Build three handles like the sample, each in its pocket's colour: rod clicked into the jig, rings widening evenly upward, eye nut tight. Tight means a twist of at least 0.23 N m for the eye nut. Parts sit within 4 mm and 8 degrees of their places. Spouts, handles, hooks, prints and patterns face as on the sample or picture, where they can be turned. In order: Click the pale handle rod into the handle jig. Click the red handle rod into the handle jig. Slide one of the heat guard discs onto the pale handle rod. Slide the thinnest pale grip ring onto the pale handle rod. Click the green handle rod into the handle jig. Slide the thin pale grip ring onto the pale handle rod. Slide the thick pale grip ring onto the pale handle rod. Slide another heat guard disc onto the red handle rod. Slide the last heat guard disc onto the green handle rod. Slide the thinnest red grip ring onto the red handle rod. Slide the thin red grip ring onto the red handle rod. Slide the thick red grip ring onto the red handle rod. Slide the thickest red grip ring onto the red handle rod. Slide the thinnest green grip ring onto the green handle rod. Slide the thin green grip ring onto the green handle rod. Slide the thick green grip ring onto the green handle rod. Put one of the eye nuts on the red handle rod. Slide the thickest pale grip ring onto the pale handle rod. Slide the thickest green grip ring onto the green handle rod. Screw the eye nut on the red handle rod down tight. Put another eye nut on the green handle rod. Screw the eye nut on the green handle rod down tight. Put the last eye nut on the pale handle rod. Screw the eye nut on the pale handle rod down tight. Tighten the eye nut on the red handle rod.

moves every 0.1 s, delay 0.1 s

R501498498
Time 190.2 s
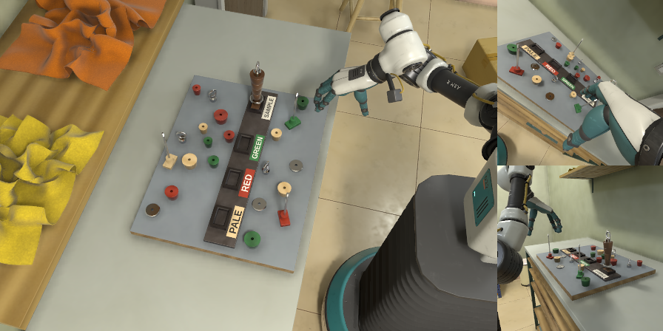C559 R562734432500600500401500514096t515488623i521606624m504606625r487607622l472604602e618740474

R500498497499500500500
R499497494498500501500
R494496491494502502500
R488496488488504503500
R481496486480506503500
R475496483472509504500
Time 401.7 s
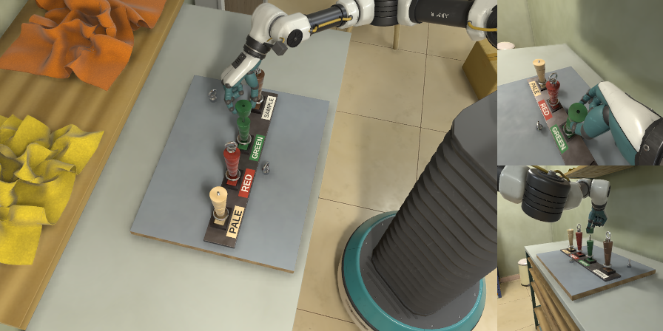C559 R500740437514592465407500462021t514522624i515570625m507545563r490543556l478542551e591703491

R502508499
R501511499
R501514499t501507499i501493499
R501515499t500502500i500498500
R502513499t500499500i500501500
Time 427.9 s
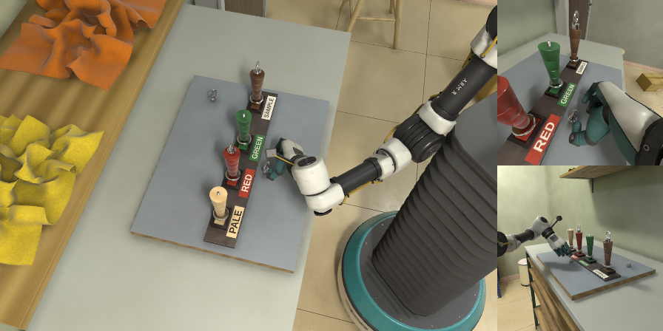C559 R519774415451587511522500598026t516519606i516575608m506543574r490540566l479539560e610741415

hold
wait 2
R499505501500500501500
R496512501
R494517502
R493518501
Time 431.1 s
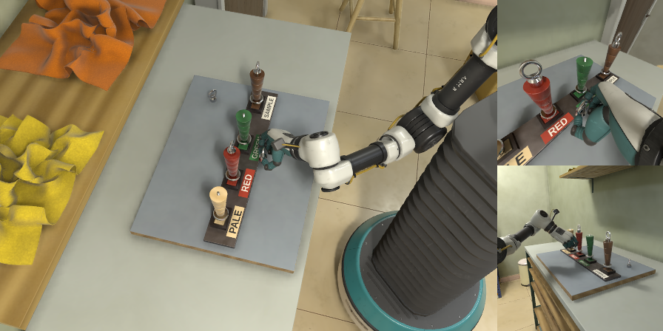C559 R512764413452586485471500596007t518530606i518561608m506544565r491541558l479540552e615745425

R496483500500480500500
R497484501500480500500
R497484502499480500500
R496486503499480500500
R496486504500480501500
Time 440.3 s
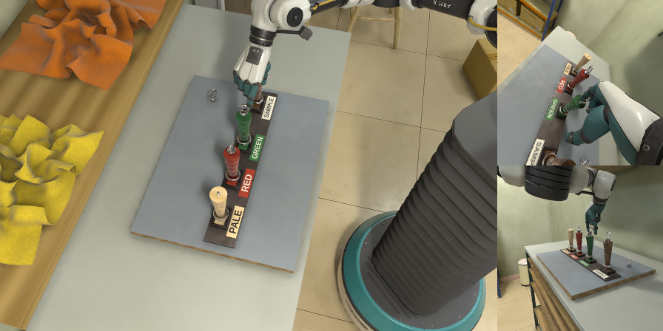C559 R509738446500600500460500408051t515500624i515588626m506544574r490540566l478539559e591693496

R484499494i500505499
R485499502i499507499
R488499509i499507499
R494498514i498506499
R500498516
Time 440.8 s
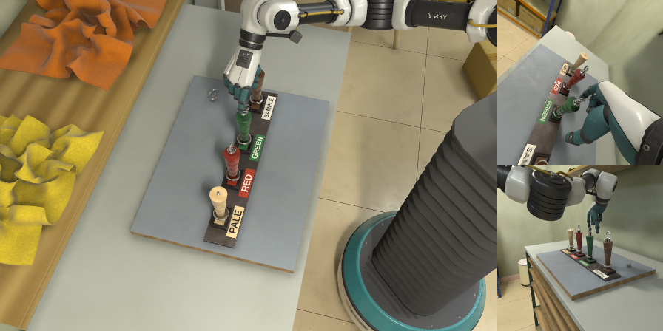C559 R502739445500600500461500408054t515500624i517594625m506544574r490540566l478539559e586702486

R508498515
R514498511i498497500
R517498503i499495501
R518498495i500494501
R514498488i502493501
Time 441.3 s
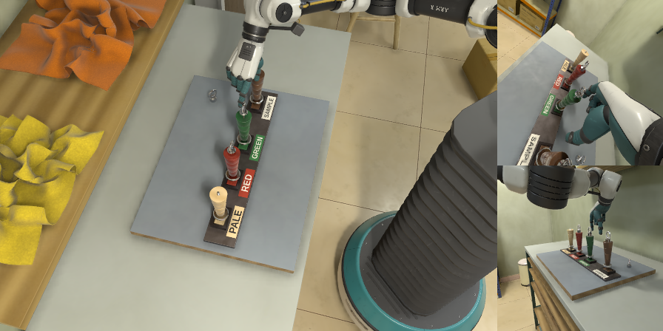C559 R505739451500600500460500408056t514500624i513598624m506544574r490540566l478539559e590694494

R509499483
R501499482i503499501
R493499484i502502500
R487499490i501504500
R484499496i500506500
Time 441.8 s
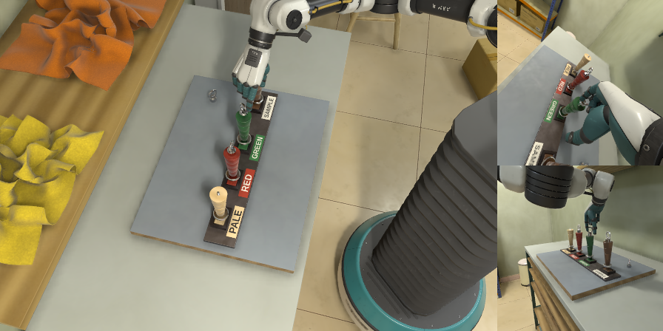C559 R508739445500600500461500408051t515500624i516588626m506544574r490540566l478539559e590697493

R486499504i499506499
R489499510i498506499
R496498515
R502498516
R510498514i498499500
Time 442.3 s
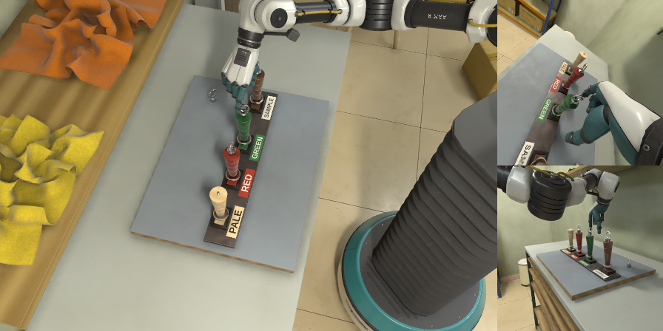C559 R501739447500600500461500408055t515500624i516597625m506544574r490540566l478539559e586702486

R515498509i498496500
R518498501i499495501
R517498493i501494501
R513498486i502494501
R507499483i503497501
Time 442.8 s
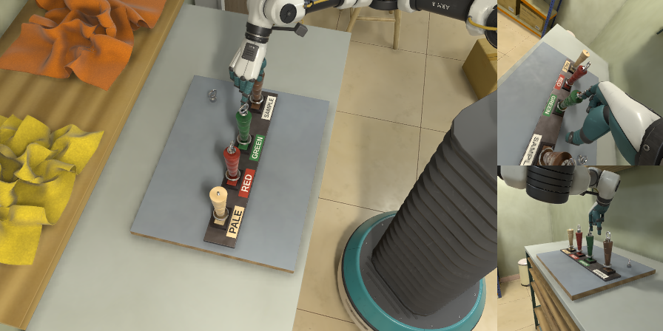C559 R507739450500600500460500408054t514500624i512594625m506544574r490540566l478539559e591692496

R499499483
R491499486i501503500
R486499492i500505499
R484499498i500506499
R486499506i499506499
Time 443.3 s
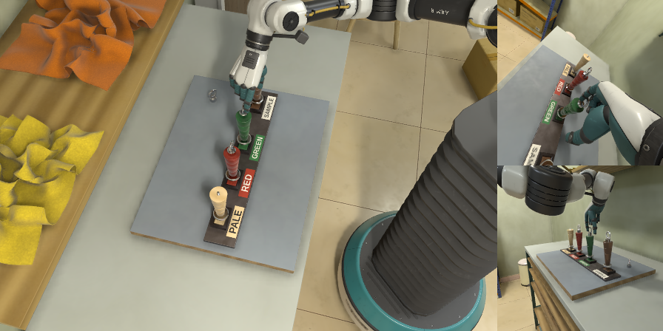C559 R506739444500600500461500408051t515500624i516589626m506544574r490540566l478539559e589700490

R490499511i499506499
R497498515i498504499
R505498516
R512498513i498498500
R516498507i499496501
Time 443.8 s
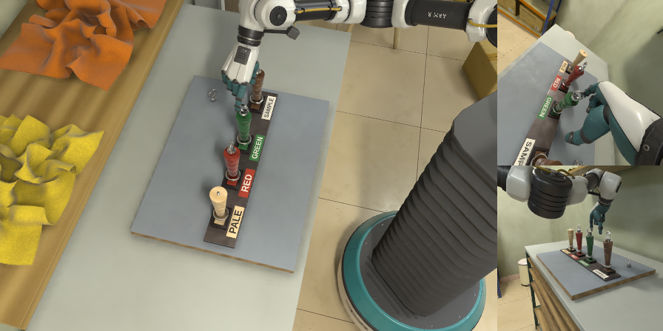C559 R502739449500600500461500408056t514500624i515599624m506544574r490540566l478539559e587700488

R518498498i500494501
R516498491i501493502
R512498485i502494502
R505498482i502498501
R496499483i502501500
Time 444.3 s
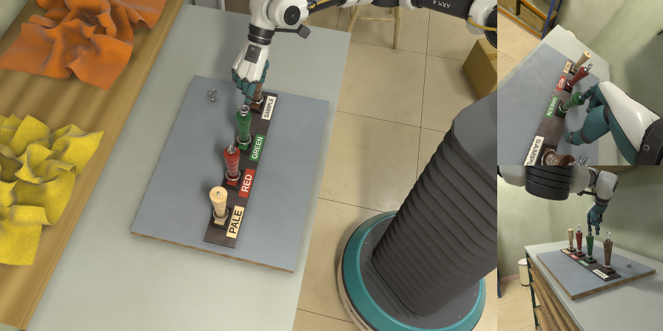C559 R508739448500600500460500408052t514500624i514590626m506544574r490540566l478539559e591691497

R490499487i501503499
R488499492i500505499
R490499496i500507499
R494499499i499507499
Ri499507499
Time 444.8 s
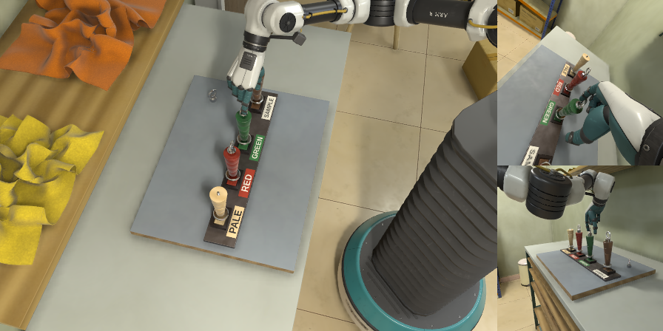C559 R505739443500600500461500408051t515500624i516589626m506544574r490540566l478539559e588702488

R501495497i498507499
R504491493i498506499
R505485492i499502499
R505481494i500498500
R503485497i500497501
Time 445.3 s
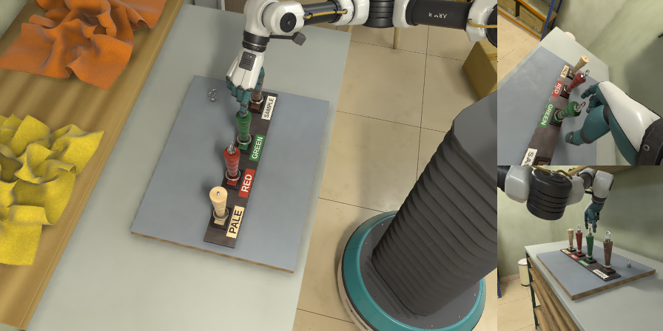C559 R505737441500600500461500408055t514500624i515597625m506544574r490540566l478539559e587701488

hold
hold
Ri500499500
hold
hold
R502498499500497501500t501504500i500496499
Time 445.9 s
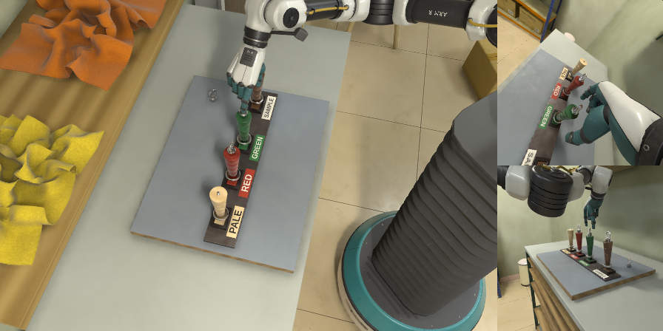C559 R505733441500600500461500408053t514500624i515593626m506544574r490540566l478539559e587700488

R502497498500493502500t501508495i500489488
R501498497501488503500t500511487i500489485
R500499496501484504500t500511483i501490485
R499501495501482504500t501510487i502491492
R499502494501482505500t499501499i500499499
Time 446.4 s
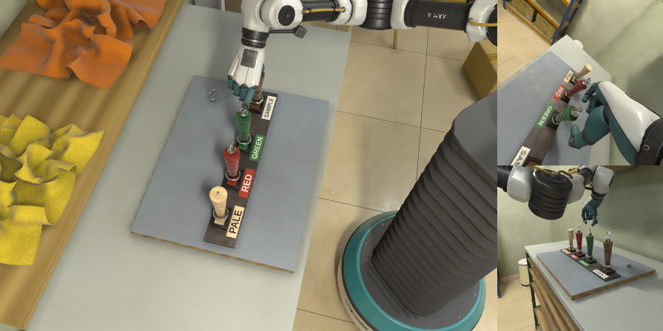C559 R505733440495600500478499402031t516514610i516577609m506544574r490540566l478539559e585702485

R499503494501481505500t500504498i500497498m500500498r500500498l501500498
R498503494501481505500t500502498i500499499m500500501r500500501l501500500
R498503494500481505500t501505496i501495498m500500499r500500499
R498504494500481505500t501504498m500500497r500500497l500500498
R499504494500481505500i500496500r500500497
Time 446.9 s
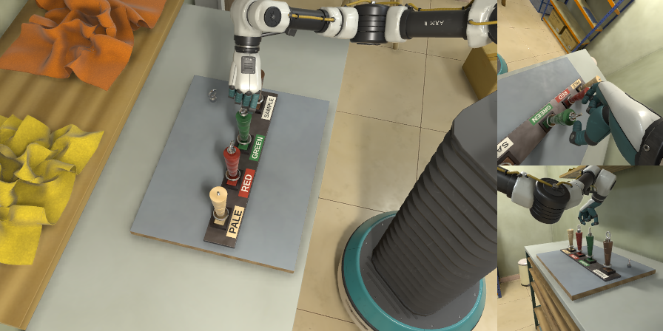C559 R503736437487599498511499401022t516520606i517572607m506544573r490540565l479539559e580705475

R499503494499482504500t500499501i500500501m500500502r500500502l500500501
R499502494499481504500t500501500i500499500m500500501r500500501l500500501
R498502495498481505500t500499501i500502501m500500503r500500502l500500502
R499502495498481505500r500500501
R500503497498483504500
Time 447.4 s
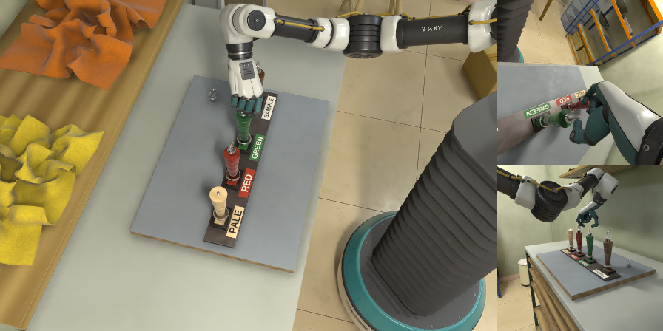C559 R501738434481598490543499410020t516522606i517571608m506544573r490540565l478539559e575706465

R501502498499487503500r500500501
R502500499499491502500
hold
hold
R502498500
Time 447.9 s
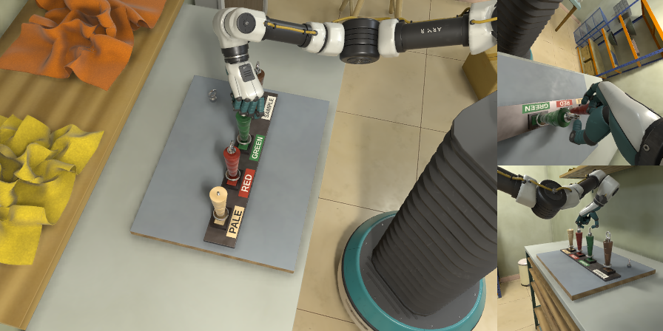C559 R501739433479597484558499419022t516521607i517572608m506544574r490540566l478539559e572704459

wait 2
R502503499500501501500
R503507499
R505509498501501501500
R506507496
R507504493
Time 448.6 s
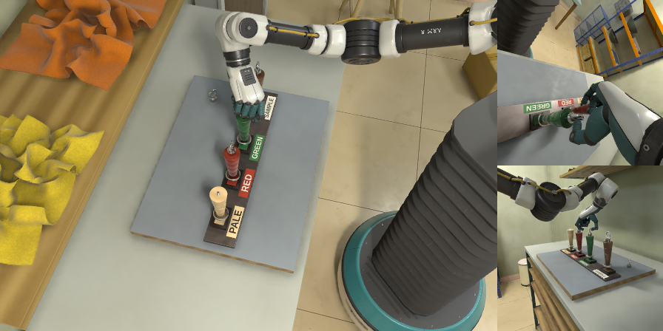C559 R502743433478596485557500418022t516521607i517572608m506544574r490540566l478539559e573706460

R508500491
R507498490500502500500
R506498491500504500500
R503498493500509499500
R501498494501513498500t500501500
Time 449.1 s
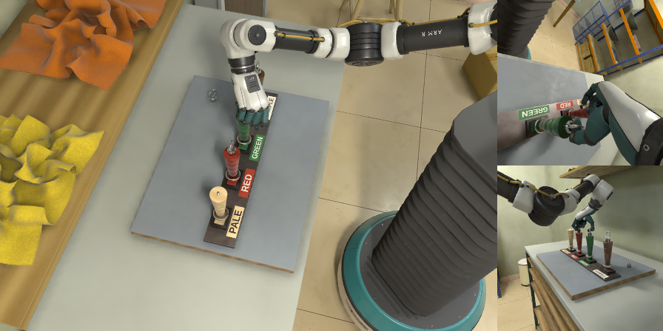C559 R504744429478597487554501416022t517521607i517572608m506544574r490540566l478539559e576709462

R498498495501517498500
R497497496501520498500t500501499
R496497497501521497500
R495498497501521497500
R495497498501520497500
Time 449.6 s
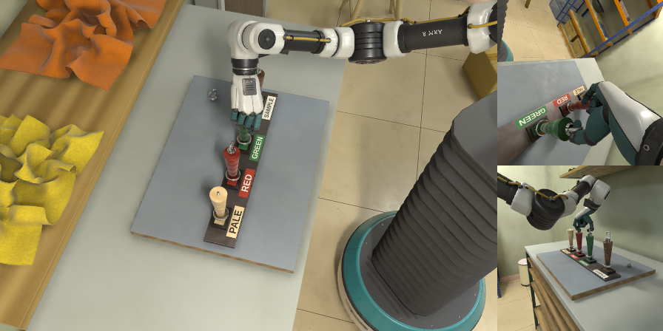C559 R502744427480598495524500403022t516521606i517572608m506544574r490540566l478539559e579711466

R495497498501520498500t500501500
R495497499501521498500
R495497499500521498500
R495498499500521497500
R495497500500521497500
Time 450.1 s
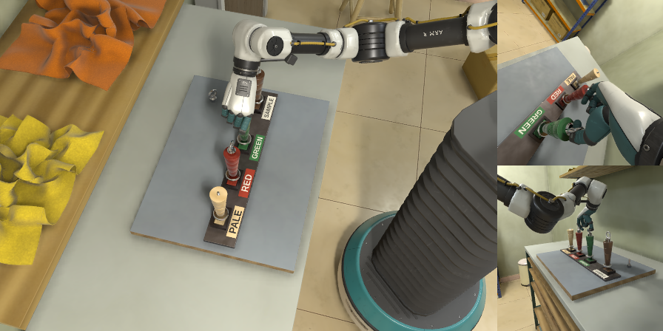C559 R499744428484599502489500401022t517521606i517572608m506544574r490540566l478539559e581713468

R495498500500521497500
R495497501500521498500
R495497501499521498500t500501500
R495497502499521498500
R495498502499521497500
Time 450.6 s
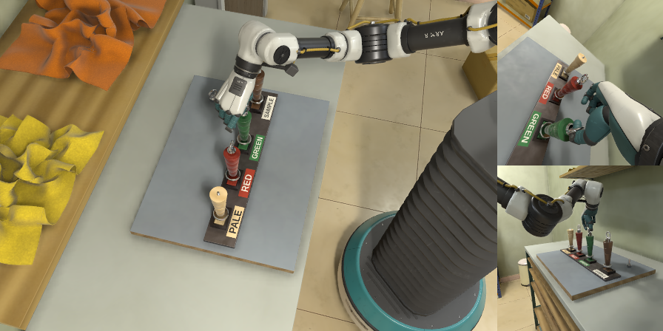C559 R496744429491599504455500411022t517521607i517572608m506544574r490540566l478539559e583715469

R495498503499521497500t500502499
R496498503499521498500
R496498504499521498500
R496497504498521498500
R496497504498521498500
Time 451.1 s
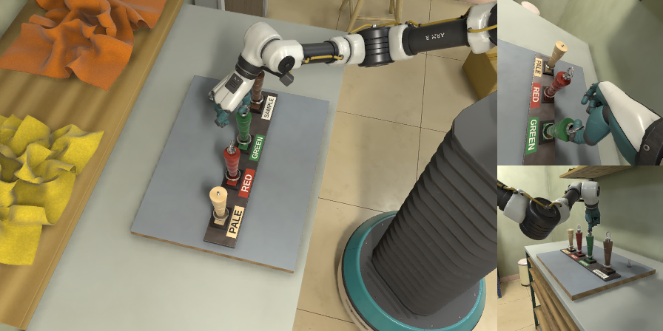C559 R494744431497600503426500433021t517522606i517572608m506544574r490540566l478539559e585718469

R496497504498521498500
R497497505498521498500
R497497505498521499500t500501500
R498498506498522499500
R498498506498521499500
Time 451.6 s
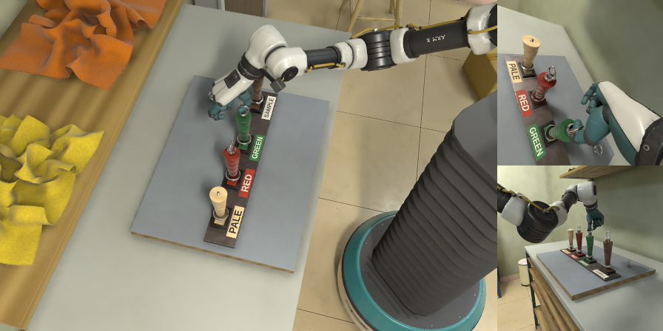C559 R492744433500600499407500463021t517522606i517572608m506544574r490540566l478539559e587720468

R498498506498521499500
R499498506498521499500
R500498507498522499500t500500501
R500498507498522499500
R501498507498521499500
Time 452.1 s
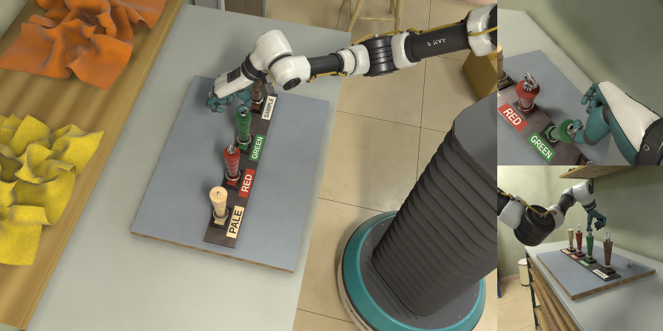C559 R492744436500600493400500498021t517522606i517572608m506544574r490540566l478539559e588723465

R501498507497521500500
R502498507497522500500
R503499507498522500500
R503499507498522500500
R503499507498521500500
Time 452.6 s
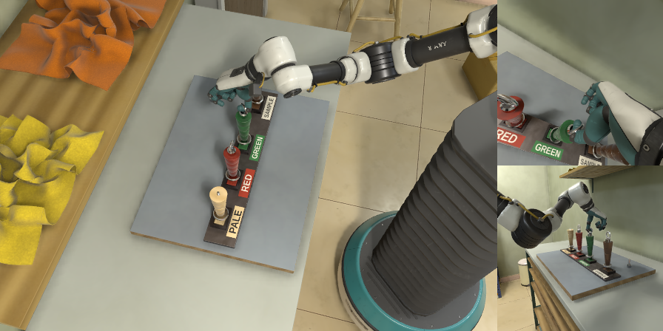C559 R492744439496599488406500534021t516521607i517572608m506544574r490540566l478539559e589725462

R504499507498522500500
R505499507498522501500
R505499506498522501500
R505499506498521501500t500500499
R506499505498522501500
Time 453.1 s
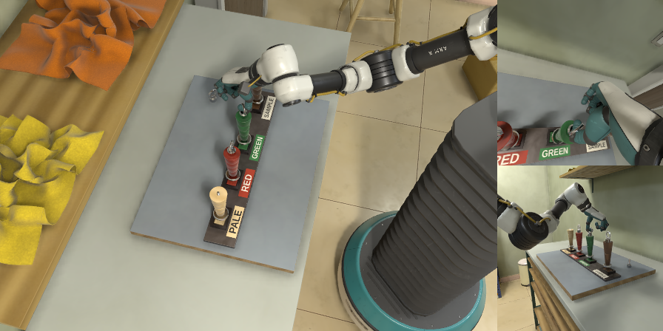C559 R494744442489598486424500564021t516521607i517572608m506544574r490540566l478539559e589728457

R507499505498522502500
R507499505498522502500
R508499504498522502500t500501500
R508499503499522502500
R508499502499522502500
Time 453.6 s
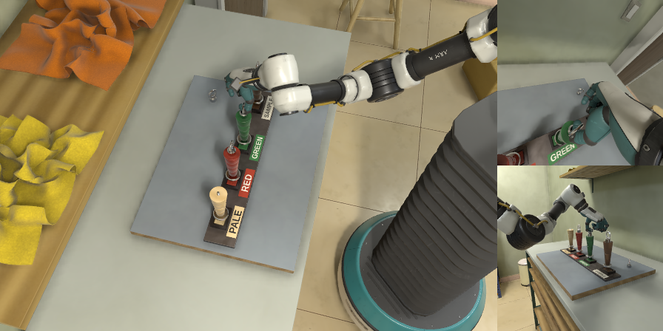C559 R496744444479597488451500587021t517521606i517572608m506544574r490540566l478539559e589729451

R507499502499521502500
R506499502499514501500
hold
hold
R502499501500502499500
hold
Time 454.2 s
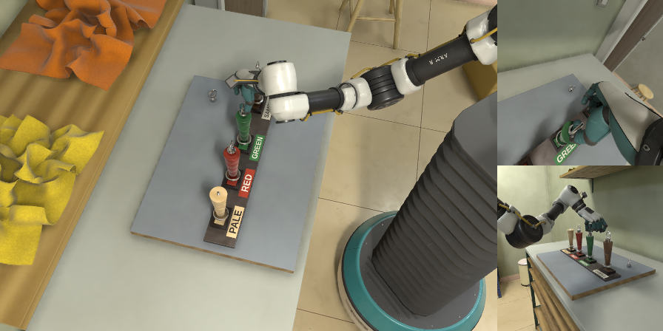C559 R497744444475596492471500596021t516521607i517572608m506544574r490540566l478539559e588730445

hold
R500499500500494499500
R498499499500486499500
R496499499499481499500
R496499498499481500500
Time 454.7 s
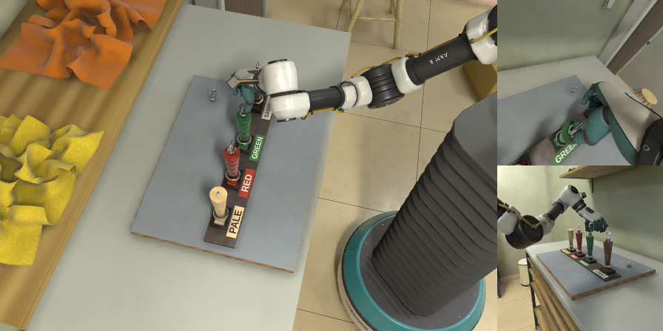C559 R497744444476597490463500593021t517521606i517572608m506544574r490540566l478539559e589730447

R498498498500488500500
R500498499500494500500
hold
hold
hold
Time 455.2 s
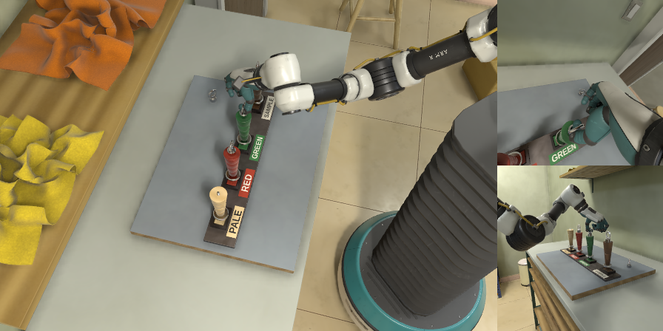C559 R495744443479597486447501585021t517521606i517572608m506544574r490540566l478539559e590730453

R501498499500497500500
R500498498500493500500
R500498496500488500500
R501498494500485501500
R503498492500485501500t499500501
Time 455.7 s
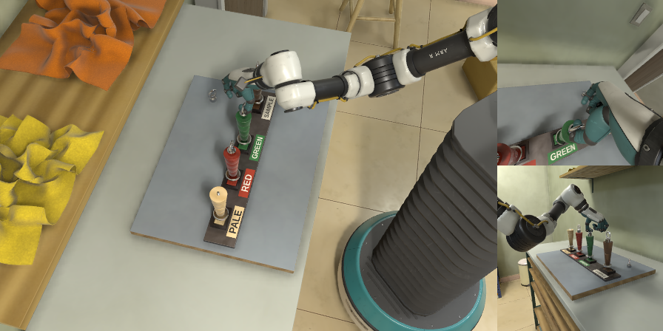C559 R495744442481597484437501578021t517522606i517572608m506544574r490540566l478539559e591730455

R505497491499486500500t499499501
R507497490499487500500
R509496490500490500500
R507492492500494500500t500499500
R505487495
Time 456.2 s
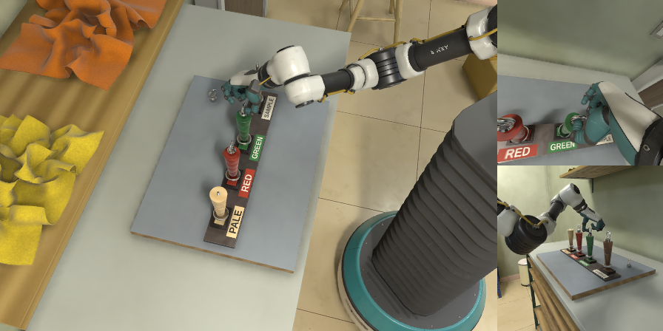C559 R498744438484597480422501563021t516522607i517572608m506544574r490540566l478539559e593729461

R504481497
R504479497
R503482498
R501489499
hold
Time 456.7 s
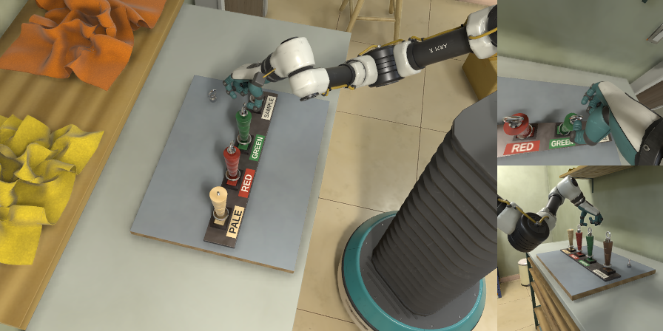C559 R499736437485597479422501562021t516521607i517572608m506544574r490540566l478539559e592728462

hold
hold
hold
R503493509
R505489519501500501500
R506488525
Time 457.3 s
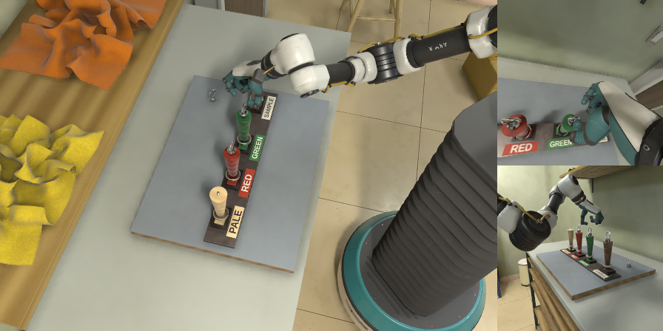C559 R499734439484597479422501562021t516521607i517572608m506544574r490540566l478539559e591727463

R507491524
R505493515
hold
hold
hold
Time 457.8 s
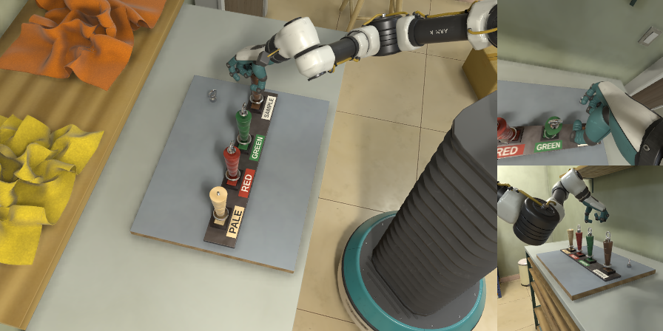C559 R501732447484597480422500562021t516521607i517572608m506544574r490540566l478539559e593718479

R500499499
B500498502
B500490508
B501480516
B501470523
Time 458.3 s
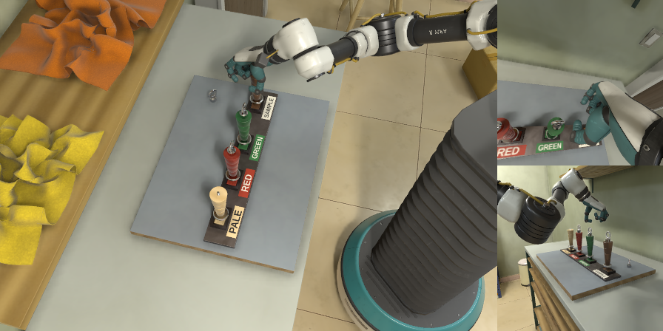C559 R499731446484597480421499561021t516521607i517572608m506544574r490540566l478539559e591718480

B502463528
B502459531
B502459532
B502463529
B502468526
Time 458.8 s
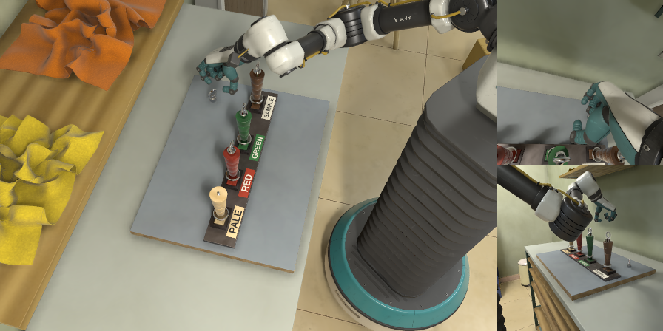C559 R482732445487597478414500552021t516521607i517572608m506544574r490540566l478539559e572718487

B501477519
B500487511
hold
hold
hold
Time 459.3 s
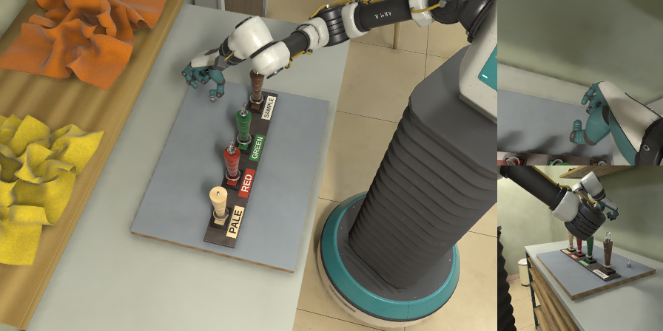C559 R475732442488597477412500548021t516521607i517572608m506544574r490540566l478539559e560718489

hold
hold
hold
hold
hold
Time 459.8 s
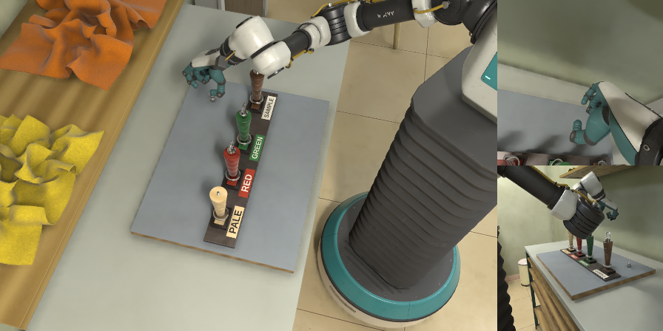C559 R475732442488597477412500548021t516521607i517572608m506544574r490540566l478539559e561718489

hold
R496503499500497500500t500497500i499504500
R489510502500493500500
R478521510499488500500t500497500
R471529519498483501500
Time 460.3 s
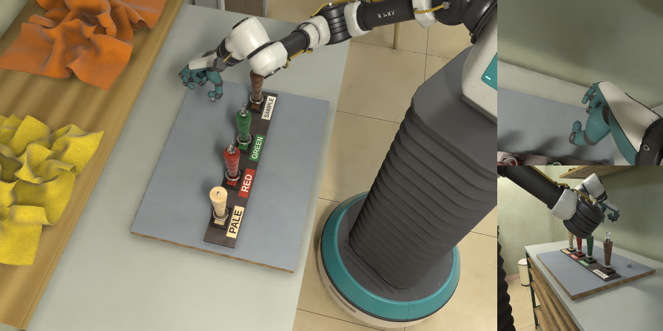C559 R472735443489597477409500542026t516519607i516575608m506544574r490540566l478539559e561718490

R471533527498481501500
R476531532498480501500
R483527534498479501500
R490524535498479501500
R498522535498480501500
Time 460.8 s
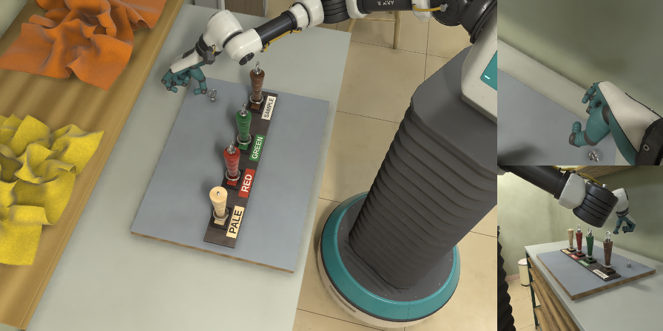C559 R460751457498596471400501509027t516518607i516576608m506544574r490540566l478539559e561708501

R505521535498481501500
R514522535498481501500
R521525535498481500500
R527528534497483499500
R530528529496485499500
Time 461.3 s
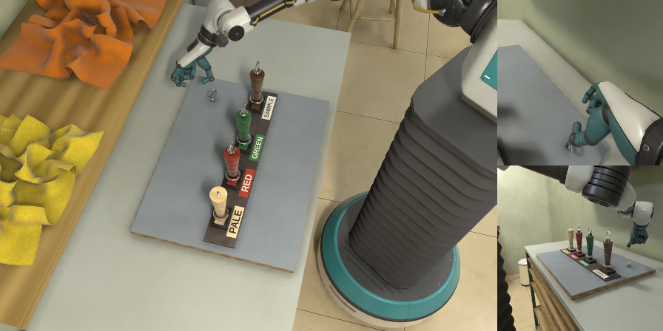C559 R465764475508595469403500476027t516518607i516576608m506544574r490540566l478539559e561696510

R527524520496489499500
R520518511496493499500
R511510503
hold
R502498498500499500500
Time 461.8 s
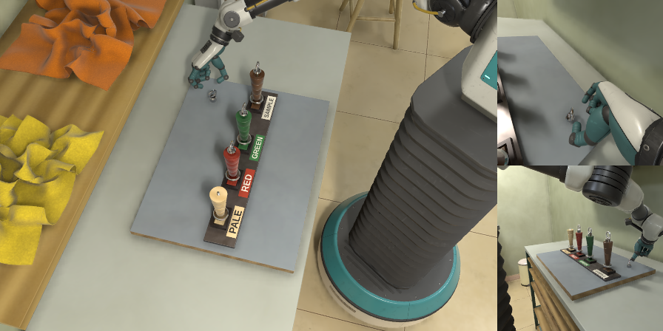C559 R474774483514593465407500463027t516518607i516576608m506544574r490540566l478539559e563695512

hold
hold
R503504496
R504511494501500499500
R505517492
